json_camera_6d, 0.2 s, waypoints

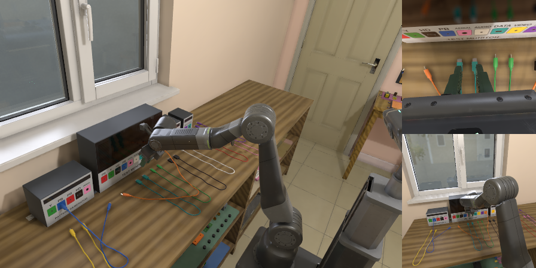R -238 120 1196, -46 62 64, 52 -39 76, 24. Base. Camera 851, 11 -85 -52
{"arm": {"position": [-0.238, 0.120, 1.196], "rotation": [-0.723, -0.676, 0.143, 0.519, -0.394, 0.759], "gripper": 0.024}, "base": [0.000, 0.000, 0.000]}

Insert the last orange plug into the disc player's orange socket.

{"arm": {"position": [-0.270, 0.172, 1.127], "rotation": [-0.702, -0.690, 0.175, 0.557, -0.378, 0.739], "gripper": 0.024}, "base": [0.001, 0.000, 0.000]}
